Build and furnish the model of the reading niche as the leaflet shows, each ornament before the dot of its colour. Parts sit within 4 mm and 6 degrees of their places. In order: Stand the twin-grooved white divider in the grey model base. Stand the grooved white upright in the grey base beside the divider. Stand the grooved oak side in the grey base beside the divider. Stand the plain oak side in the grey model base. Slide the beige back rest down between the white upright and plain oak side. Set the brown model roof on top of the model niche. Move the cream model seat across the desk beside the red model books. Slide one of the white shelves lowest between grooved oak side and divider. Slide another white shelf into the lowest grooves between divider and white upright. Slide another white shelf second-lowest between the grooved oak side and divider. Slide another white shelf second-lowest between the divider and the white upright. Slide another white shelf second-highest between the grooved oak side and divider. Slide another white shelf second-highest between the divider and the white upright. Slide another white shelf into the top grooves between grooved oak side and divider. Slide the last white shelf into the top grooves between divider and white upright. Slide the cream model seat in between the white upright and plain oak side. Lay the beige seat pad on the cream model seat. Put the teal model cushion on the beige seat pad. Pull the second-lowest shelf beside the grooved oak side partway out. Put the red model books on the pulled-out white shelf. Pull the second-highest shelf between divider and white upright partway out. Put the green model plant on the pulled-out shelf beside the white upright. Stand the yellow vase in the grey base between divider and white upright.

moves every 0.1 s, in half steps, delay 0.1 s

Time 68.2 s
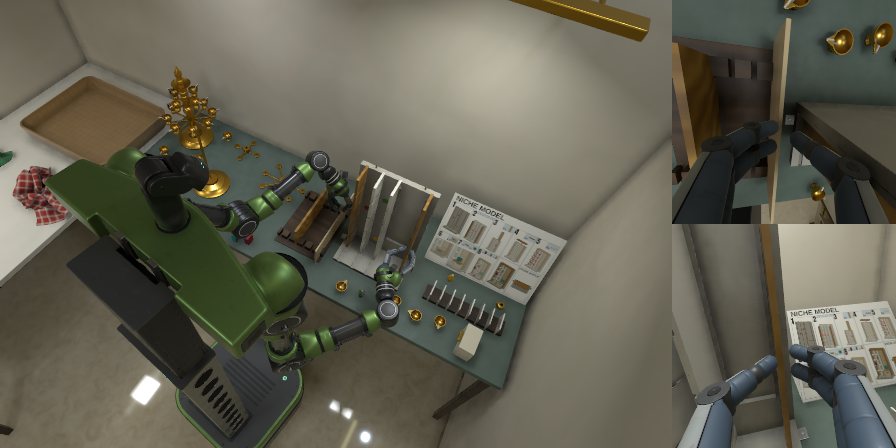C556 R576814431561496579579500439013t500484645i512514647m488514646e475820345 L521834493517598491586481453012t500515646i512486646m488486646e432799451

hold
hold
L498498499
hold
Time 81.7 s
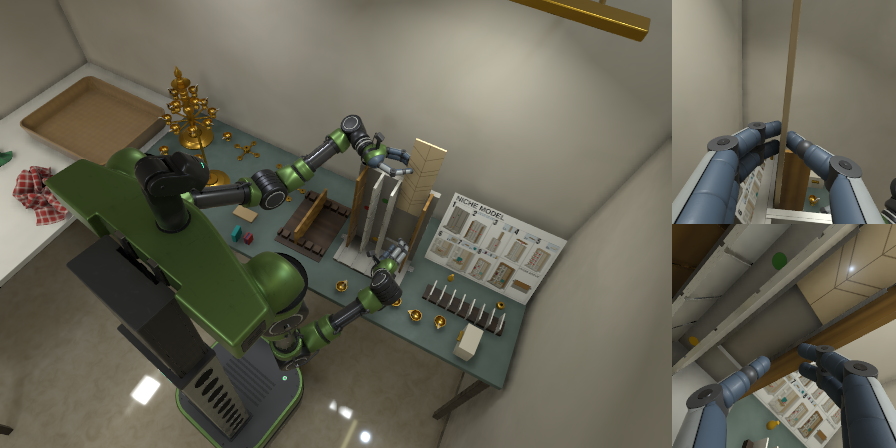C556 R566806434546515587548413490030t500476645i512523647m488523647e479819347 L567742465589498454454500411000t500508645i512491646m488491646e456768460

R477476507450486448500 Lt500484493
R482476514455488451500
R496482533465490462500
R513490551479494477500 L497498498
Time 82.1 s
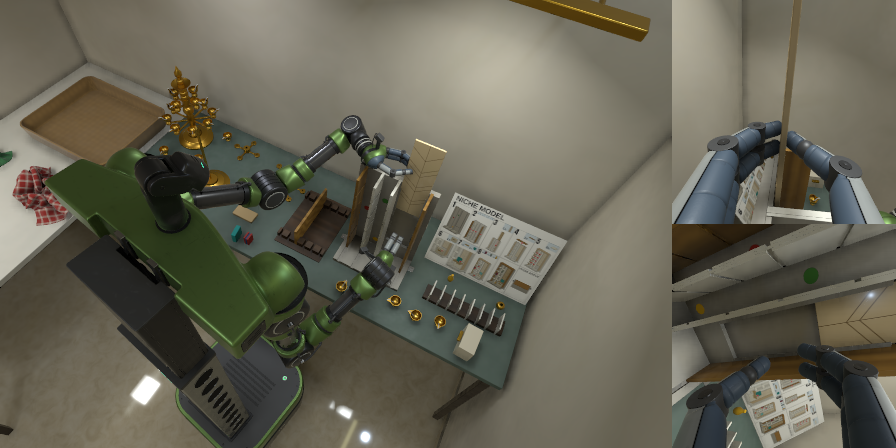C556 R563803436546526585518404520030t500476645i512523647m488523647e482819351 L567743465589498454454500411000t500508645i512491646m488491646e456768459

R524494560
R530496561
R531498560498500499500
R529496559
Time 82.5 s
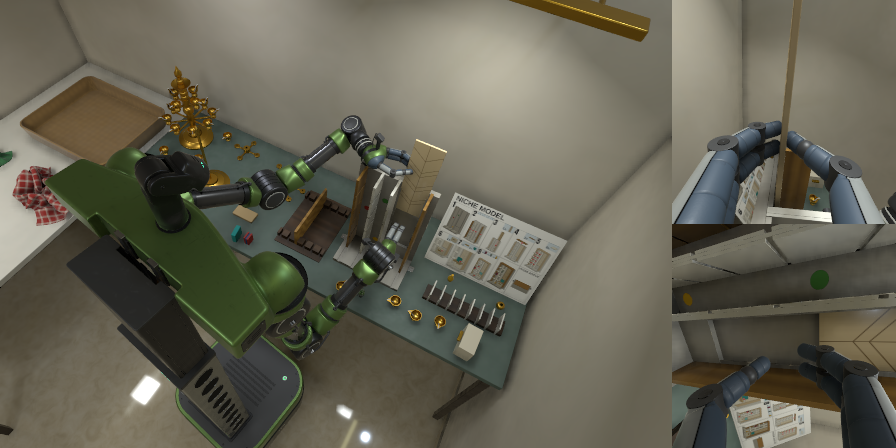C556 R567802445546528584514404524030t500476645i512523647m488523647e487818356 L567743465589498454454500411000t500508645i512491646m488491646e456768459

R526496552
R522494544
R515494533
R510494522
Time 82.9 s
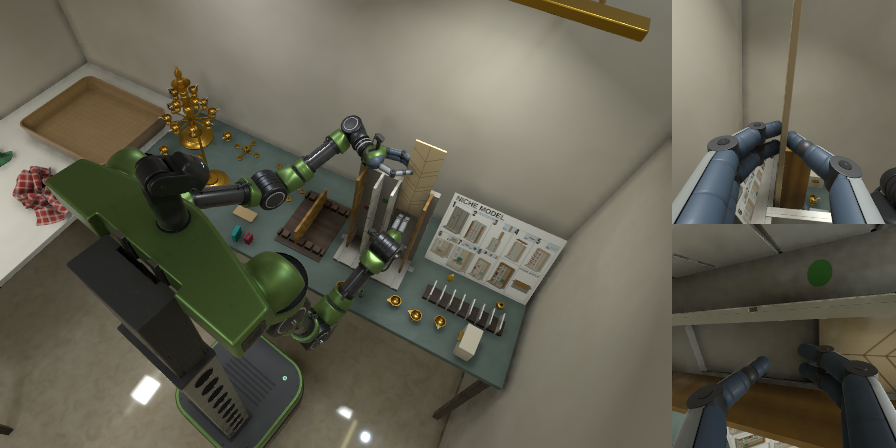C556 R572802453546528584514404525030t500476645i512523647m488523647e493816362 L567743465589498454454500411000t500508645i512491646m488491646e456769459

R505494515
R504494509
R501496506
hold
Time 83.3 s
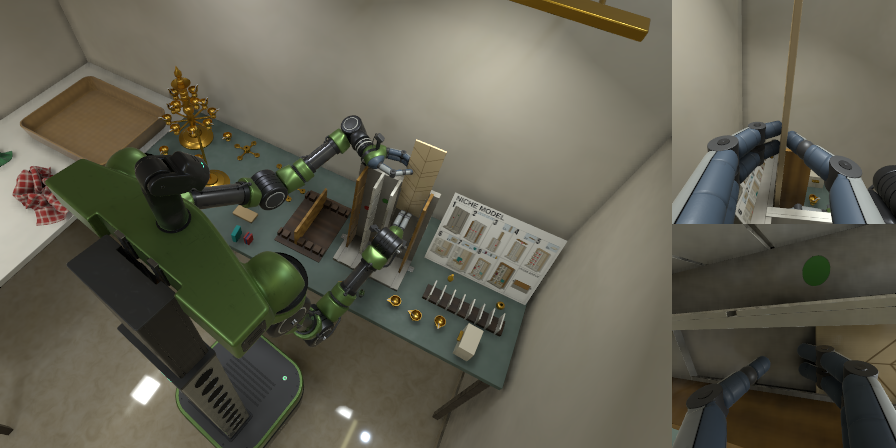C556 R573801456546528584513404525029t500476645i512523646m488523646e496815365 L567743465589498454454500411000t500508645i512491646m488491646e456769459

R499498502
L496498500
hold
R499498502
Ri500501500
Rm500501501
Ri500502501 Lt500491496i500510495m500510495
L496498500t500500501i500501500m500501500
Rm500502501 L494498501t500502500i500499500m500499500
Lt500503500i500497500m500497500
L493498503t500503499i500496499m500496499
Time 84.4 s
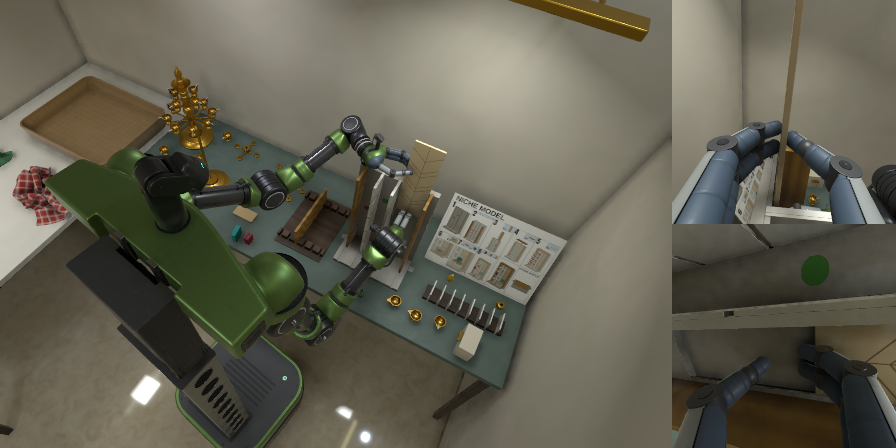C556 R574801456546528584513404524029t500476645i512522646m488522646e496815365 L567743465589498454454500411004t500511646i512490646m488489646e456769459

Ri500503501 L492498502t500508500i500492500m500492500
R499510502m500503501 L488498504i500494501m500494501
R499530502 L480496506i500496501m500496501
R499556502 L471496512
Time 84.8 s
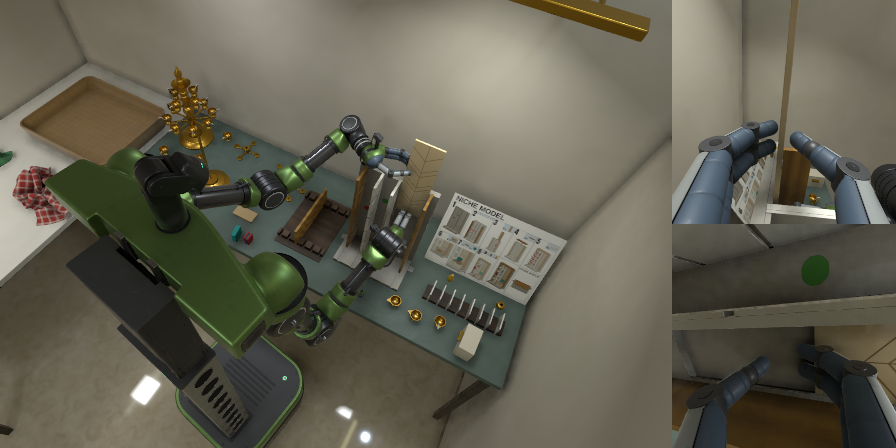C556 R574802456546528584513404524029t500476645i512523647m488523647e495815364 L566743465589498454454500411017t500518646i512483646m488483646e455769460

R498574503 L466494517i500499500
R498584503 L462494519
R498590503 L462494519
R499590502 L466496517
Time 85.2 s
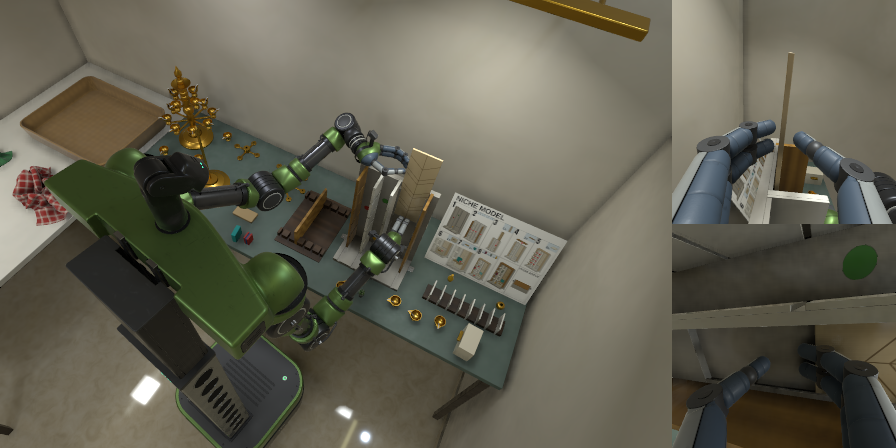C556 R573813456546528584513404524030t500476645i512523647m488523647e491817360 L561742468589498454454500411019t500519646i512482646m488483647e453772461

R499592502 L476498511
R499590502i500502500 L484498507
R499592502
R499586502 L493498503
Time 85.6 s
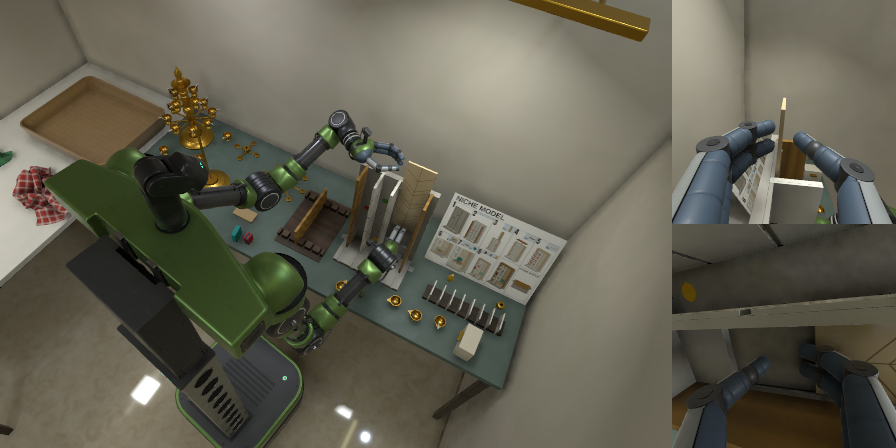C556 R573828456546528584513404524030t500476645i512524647m488523647e487818357 L557742469589498454454500411019t500519646i512482646m488483647e451774462

R499580502
R499566502
R499552502i500501500
R499538502
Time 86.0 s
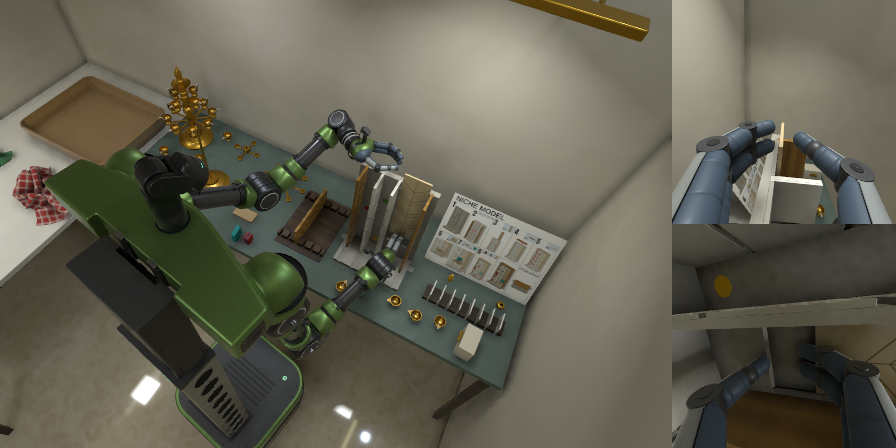C556 R573841456546528584513404524030t500476645i512524646m488523647e486818356 L557742470589498454454500411019t500519646i512482646m488483647e451774462

R499532502m500501500
R497524501
R497516498i500500501
R494508491
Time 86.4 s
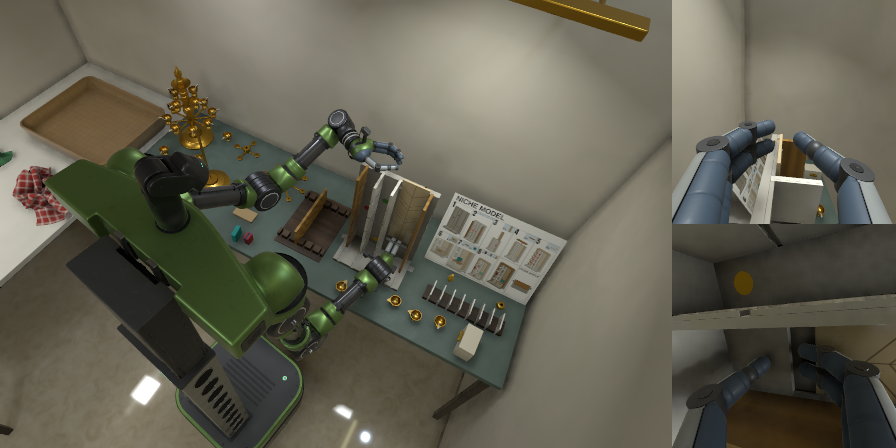C556 R573846456546528584513404524030t500476645i512524646m488523647e486818356 L557742470589498454454500411019t500519646i512482646m488483647e451774462

R491504487 L497498498
R486502477m500500501
R479498466m500499500
R470496450m500499500
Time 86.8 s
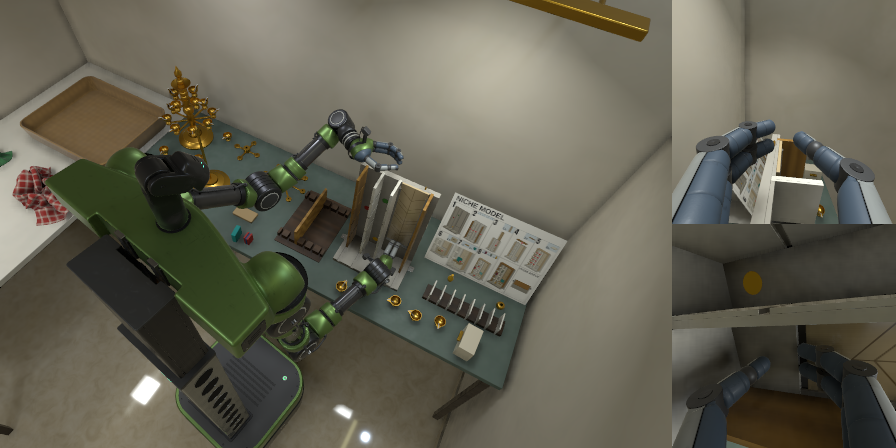C556 R572847454546528584513404525030t500476645i512523647m488524647e484818354 L557742470589498454454500411019t500519646i512482646m488483647e451774462

R462492436i500500499
R457492429
R459490430
R468492442
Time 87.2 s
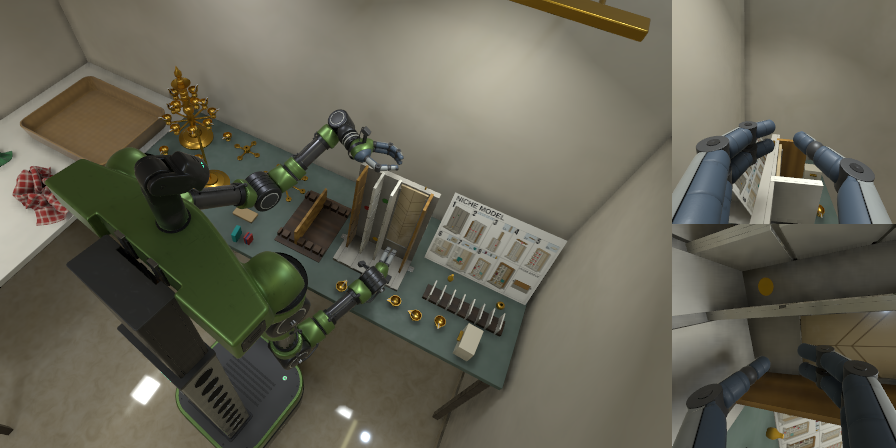C556 R567847445546528584514404525030t500476645i512523647m488523647e477819348 L557742470589498454454500411019t500519646i512482646m488483647e451774462

R478494463
R487496480
hold
R496498495
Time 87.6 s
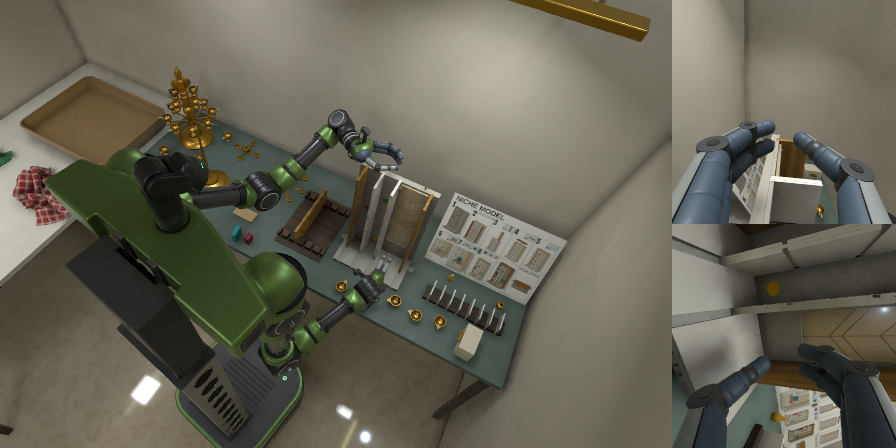C556 R563846437546528584514404525030t500476645i512523646m488523647e471820343 L557742470589498454454500411019t500519646i512482646m488483647e451774462

hold
hold
hold
hold
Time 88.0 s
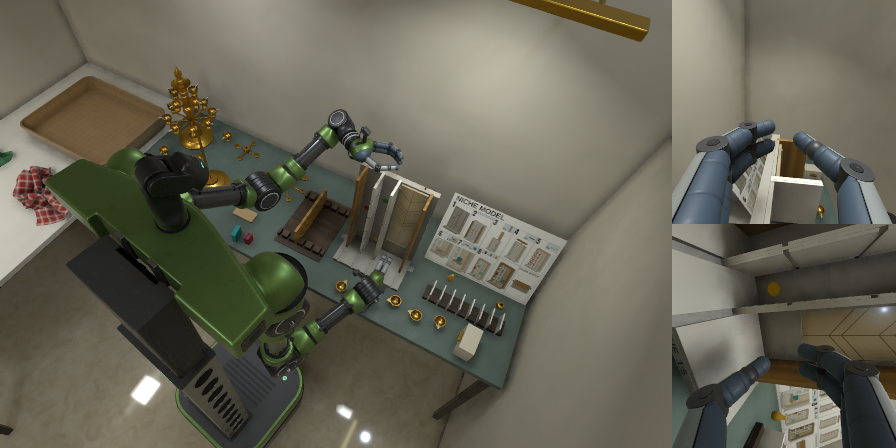C556 R563846437546528584514404525030t500476645i512523646m488523647e471820342 L557742470589498454454500411019t500519646i512482646m488483647e451774462

hold
L498498499
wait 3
Rt500504500i500497500m500495500 Lt500499500
Rt500505500i500496500 Lt500496498i500502499m500503499
Ri500496500m500494500 Lt500499500i500501500m500501500
Rt500505500i500496500m500494500
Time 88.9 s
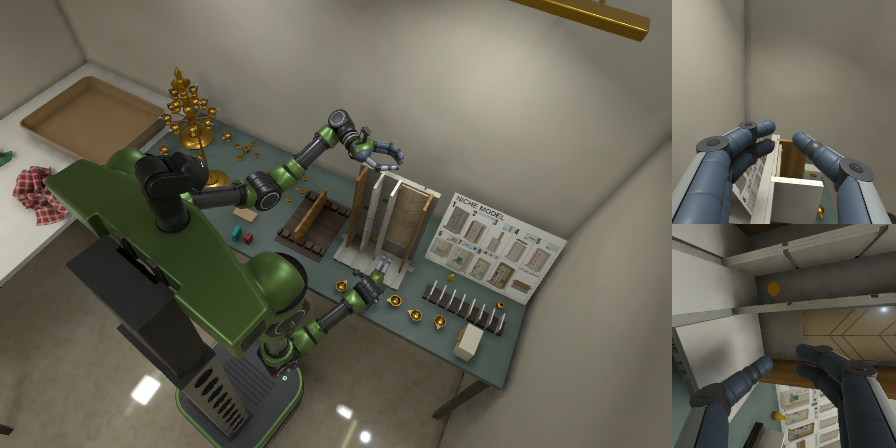C556 R563846437546528584514404525023t500480645i512521646m488519647e471820343 L557742470589498454454500411017t500517645i512483646m488484646e451774462

Rt500504500i500496500
Ri500496500
Rt500501500i500499500m500498499
Rt500505498i500497499m500496498
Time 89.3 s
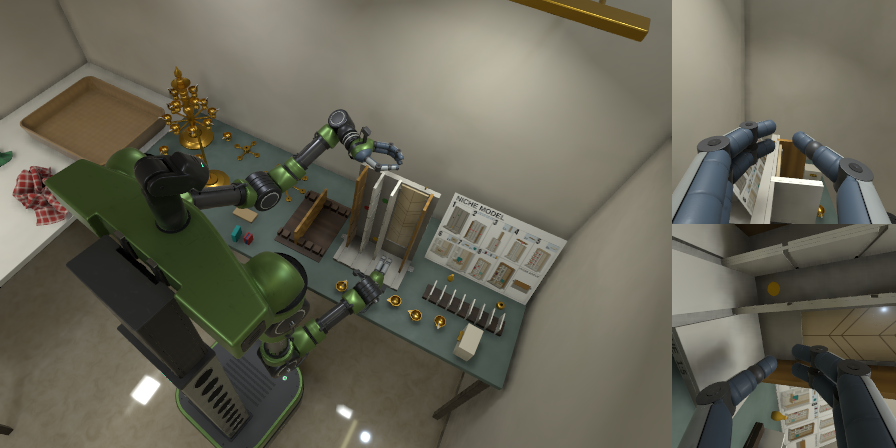C556 R563846437546528584514404525014t500484645i512516646m488514646e471820343 L557742470589498454454500411017t500518646i512483646m488484646e451774462

Rt500501500i500499500m500499500 L493498500
Rt500504499i500497500m500497500 L477500507500496507500
Rt500505498i500496499m500496499 L454502516498488515500
Rt500498501i500499501m500502501 L423506529496480528500
Rm500503501 L396510539493472538500
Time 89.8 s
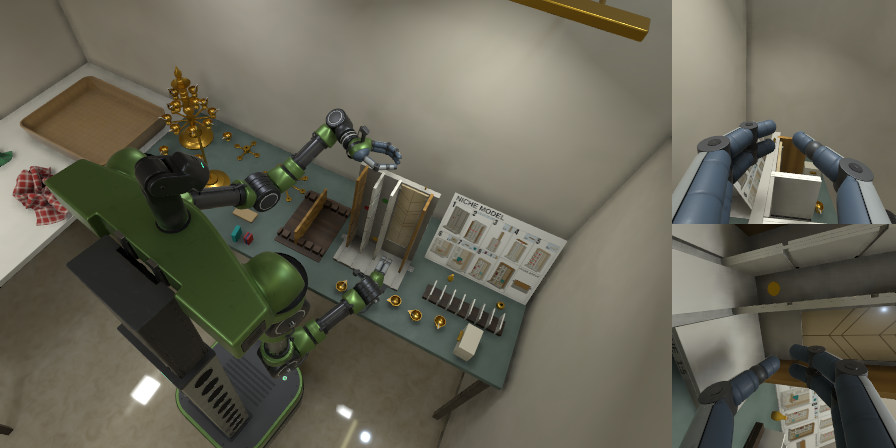C556 R563846437546528584514404525006t500489644i512513646m488511646e471820343 L553742471591502458458497409017t500518646i512483646m488484646e447778462

Rm500504501 L378516548492466547500
L374524551491462551500
L382540549489460555500
L394556545487458558500
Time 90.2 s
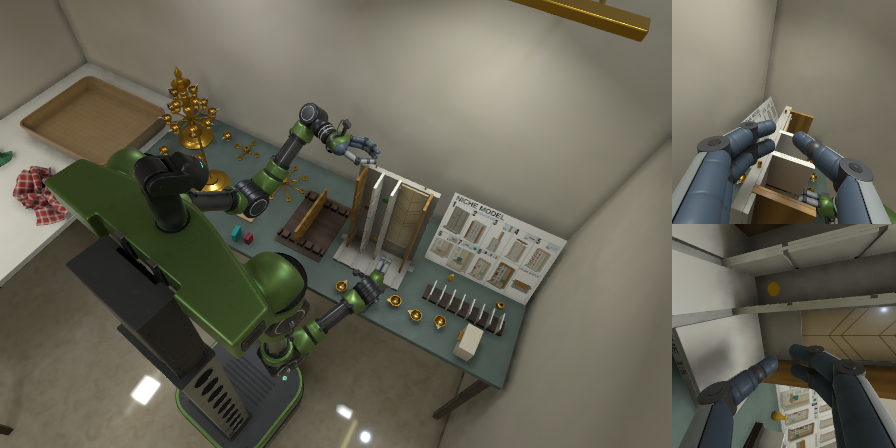C556 R563846437546528584513404525012t500485646i512514647m488514647e471820343 L534746480593525475478485404017t500518646i512483646m488484646e436788463

L416580540486458560500
L434598534484458559500
L450616530484458556500
L459624528485460554500
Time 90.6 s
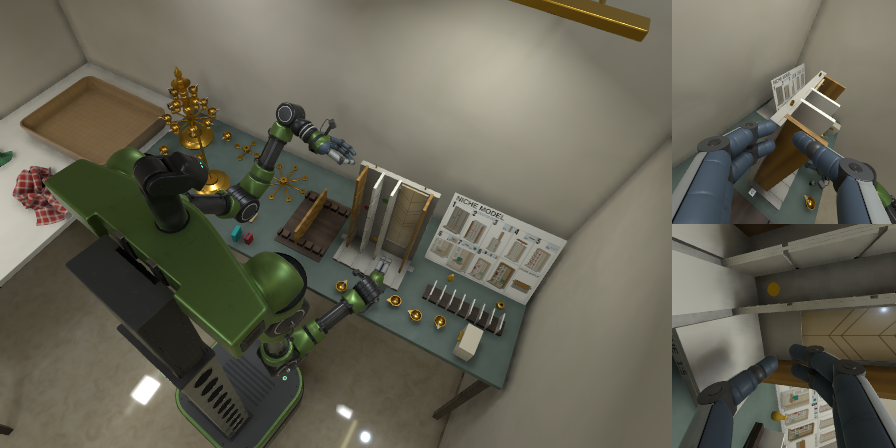C556 R563846437546528584513404525013t500484646i512514647m488514647e471820343 L522757486586551491505475403017t500518646i512483646m488484646e431793462

L464628527484462552500
L465628525485464550500
L464628527485464547500
L462628526486464548500
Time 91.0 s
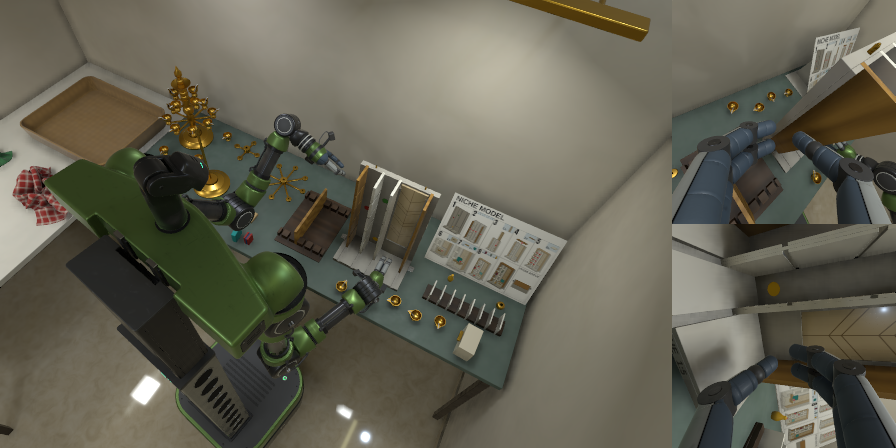C556 R563846437546528584513404525013t500484646i512514647m488514647e471820343 L515782492565576503537472411017t500518646i512483646m488484646e426799456

L460628527486464548500
L460628527485462550500
L457628527485460550500
L455626526486458553500
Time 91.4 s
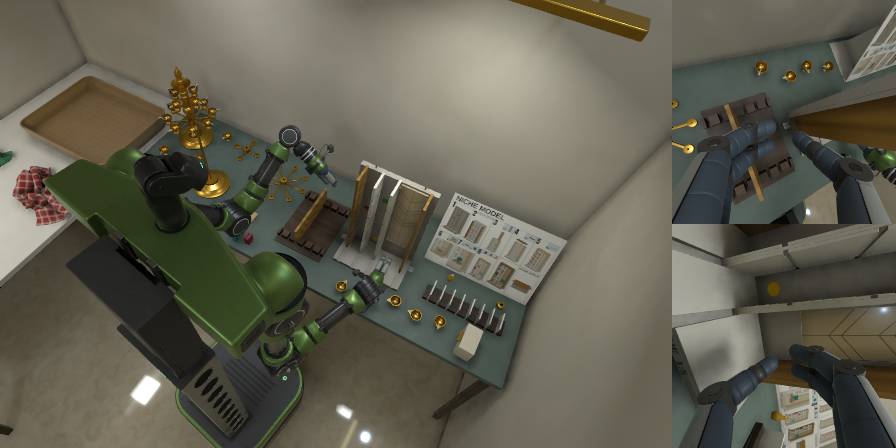C556 R563846437546528584513404525013t500484646i512514647m488514647e471820343 L508804497541591507561479424017t500518646i512483646m488484646e424802452

L452626527486458553500
L452624527488458554500
L457620523489462547500
L465612518493470538500
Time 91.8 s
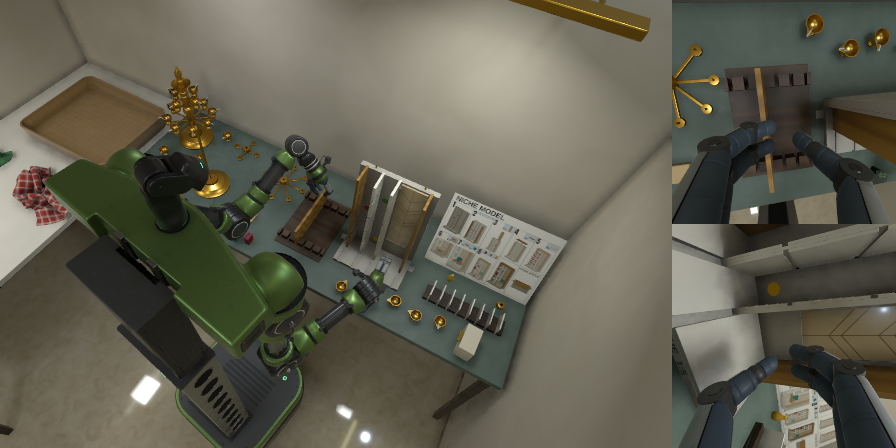C556 R563846437546528584514404525013t500484646i512514647m488514647e471820343 L501822501514599506580492440017t500518646i512483646m488484646e424803451

L475598510497480524500
L485582505
L493562500500496504500
L498544499
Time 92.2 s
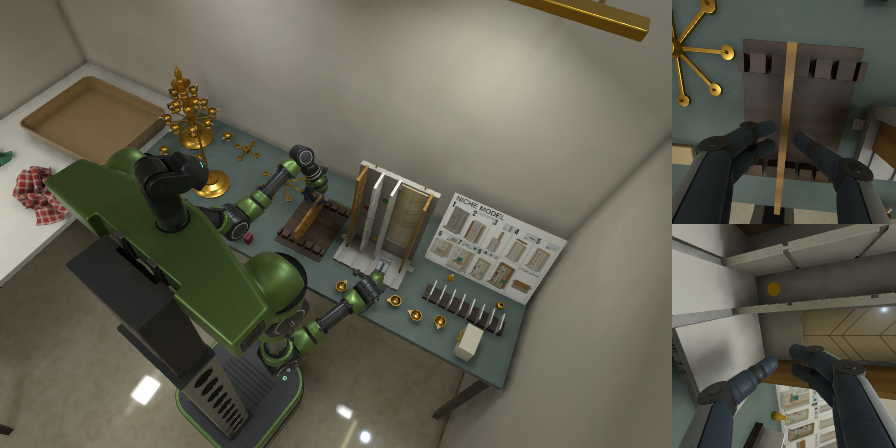C556 R563846437546528584514404525013t500484646i512514647m488514647e471820343 L496840503496600503587505452017t500518646i512483646m488484646e423804450

L498528499
L498518499
L498510499
hold
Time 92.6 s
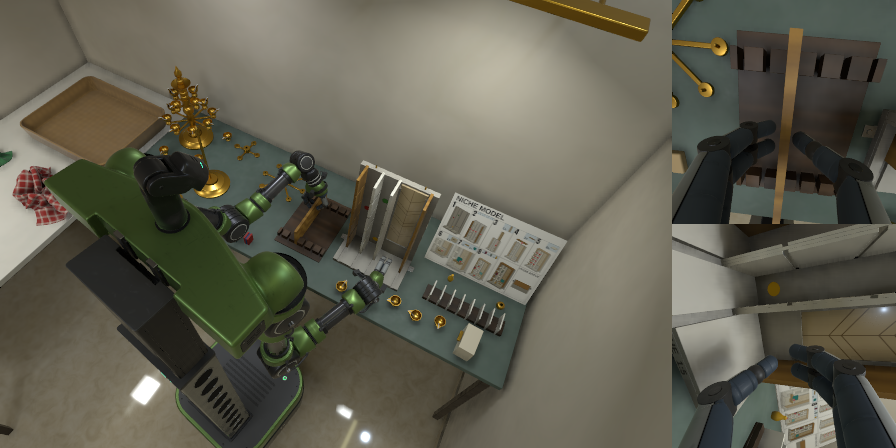C556 R563846437546528584514404525013t500484646i512514647m488514647e471820343 L496846503495600502588505452017t500518646i512483646m488484646e423804450

hold
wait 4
L501498498
hold
hold
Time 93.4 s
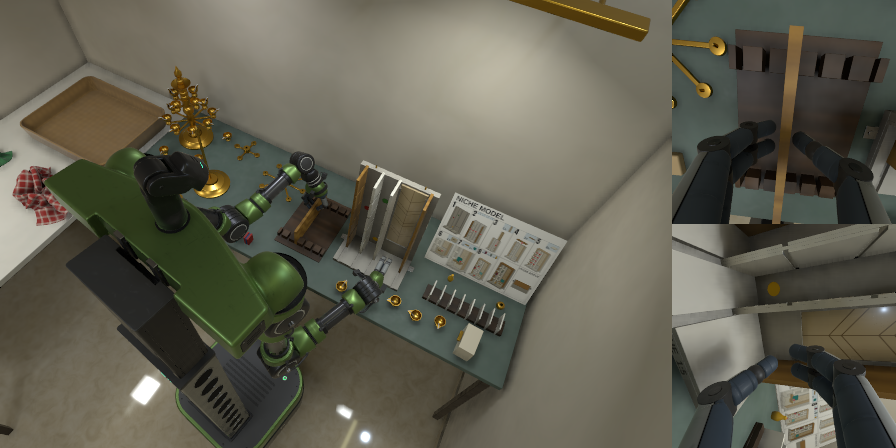C556 R563846437546528584513404525013t500484646i512514647m488514647e471820343 L496847503495600502588505452017t500518646i512483646m488484646e423804449

hold
Lt500495500i500504500m500504500
Lm500505500
Lt500494500i500504500
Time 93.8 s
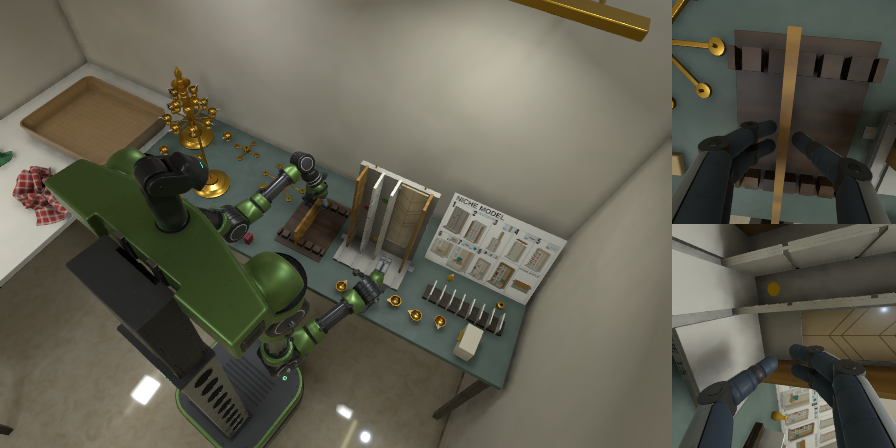C556 R563846437546528584513404525013t500484646i512514647m488514647e471820343 L496847503495600502588505452012t500515646i512485646m488486647e423804450

Lt500494500i500505500m500505500
Lt500494500m500505500
Lt500500499i500505500m500500499
Lt500491496i500506498m500507497
Lt500482491i500512495m500513494
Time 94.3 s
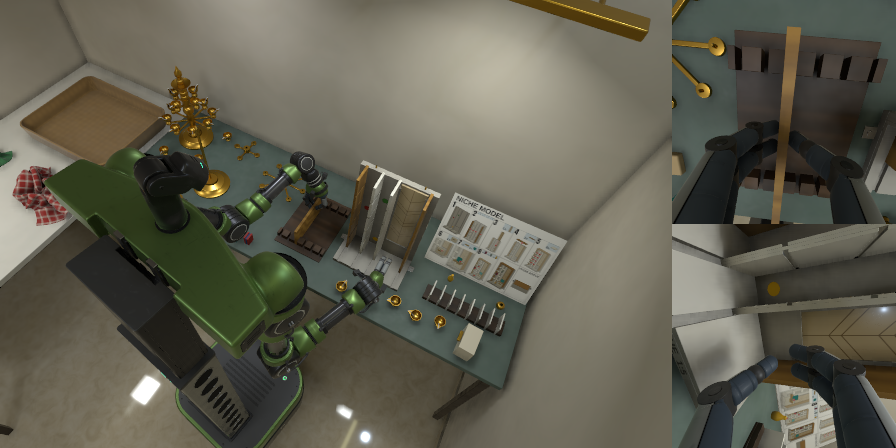C556 R563846437546528584513404525013t500484646i512514647m488514647e471820343 L496847503495600502588505452007t500512646i512489647m488488647e423804450

L498496499t500475487i500516492m500518492
L498480499t500477487
L498460499i500518492m500519492
L499440497503502499500t500478488
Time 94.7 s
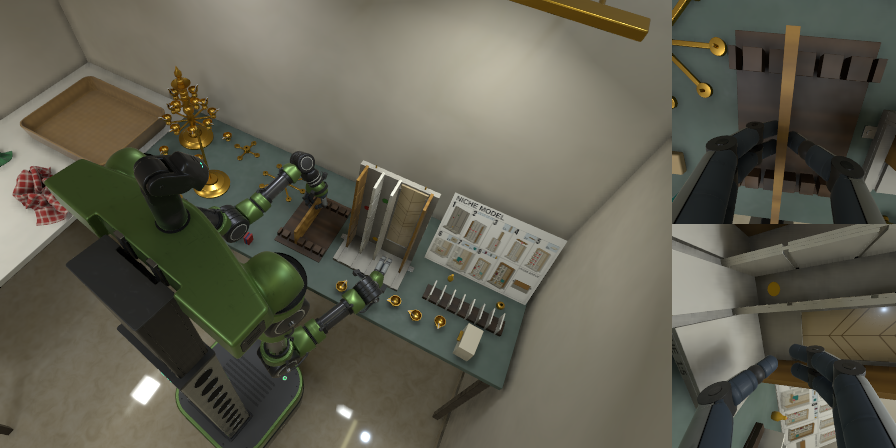C556 R563846437546528584514404525013t500484646i512514647m488514647e471820343 L496846503495600502588505452004t500510645i512489647m488489646e423804450

L501424494506502501500i500518491
L508410484521508504500
L513400472536512506500
L516400463548518506500
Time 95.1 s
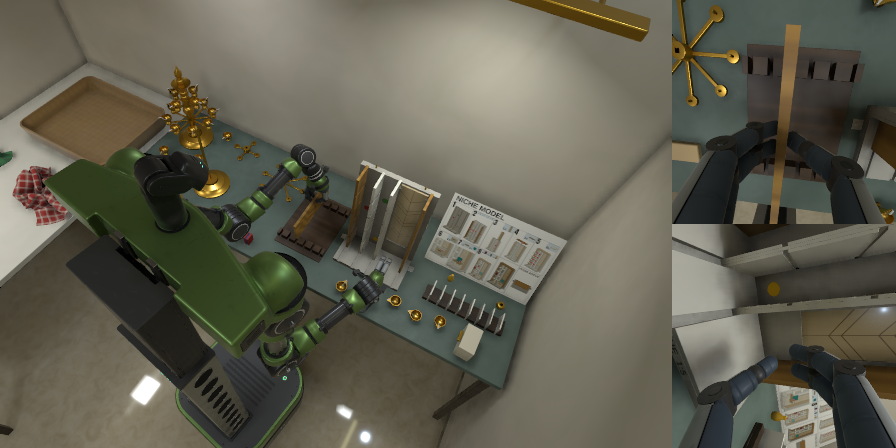C556 R563846437546528584513404525013t500484646i512514647m488514647e471820343 L497833502495599509586509450004t500510645i512489646m488489647e424803450

L518402460553520505500
L517406458556518504500
L517406458558518506500
L514404459558516506500
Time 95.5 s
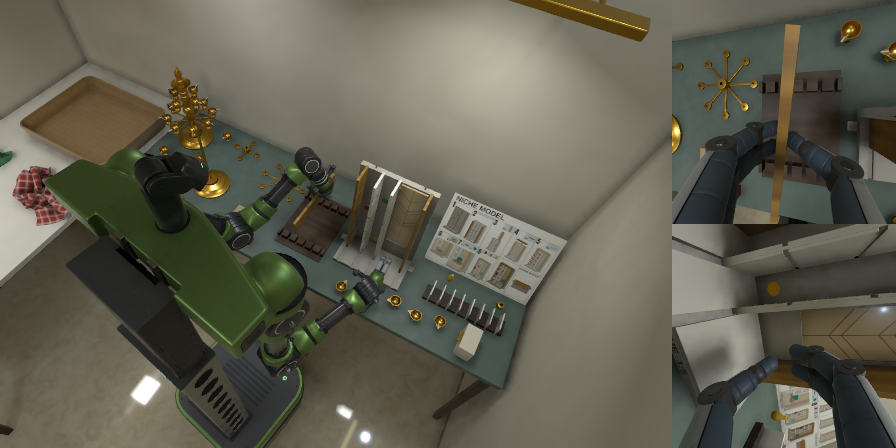C556 R563846437546528584514404525013t500484646i512514647m488514647e471820343 L500816496494590543579530447004t500510645i512489646m488489647e428805440

L511398460559516504500
L509394459557516503500
L508390458557516503500
L507384455557516503500
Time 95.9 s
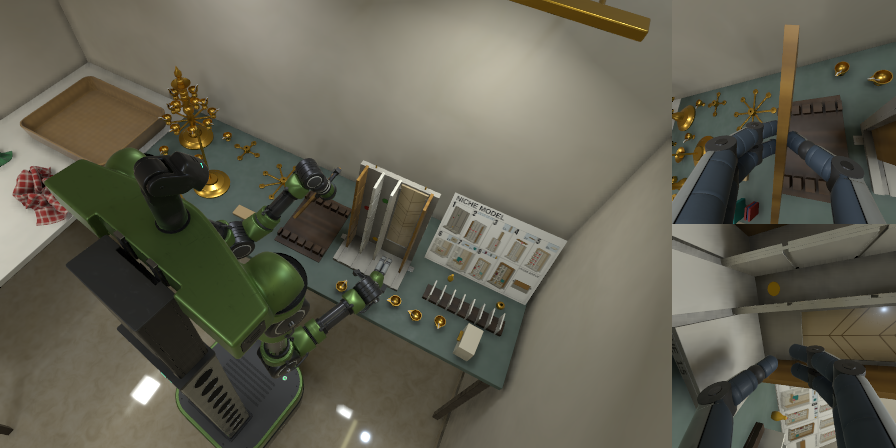C556 R563846437546528584514404525013t500484646i512514647m488514647e471820343 L503798490498571570574548453004t500510645i512489646m488489647e431806432

L507382450559516504500
L509380444558518506500
L513382437559520508500
L520386430555522513500
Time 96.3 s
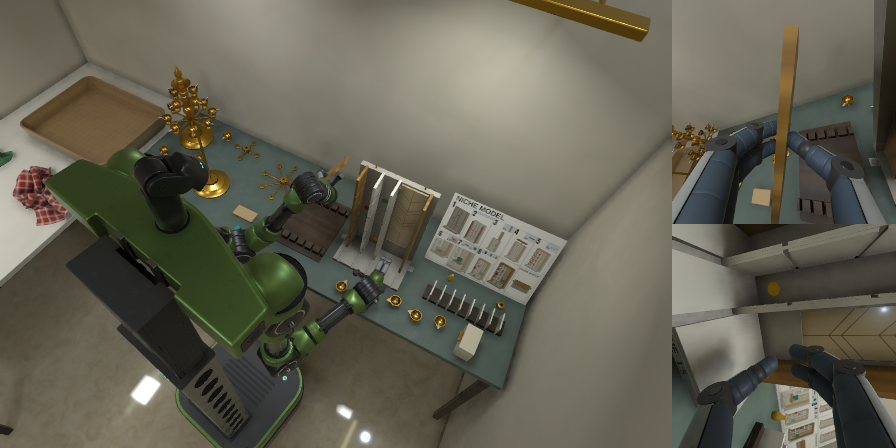C556 R563846437546528584514404525013t500484646i512514647m488514647e471820343 L504781483504548588569562463004t500510645i512489646m488489647e433806426

L528392425553522517500
L540402421552524523500t500479489m500519491
L553412420550524526500
L570424421546526531500
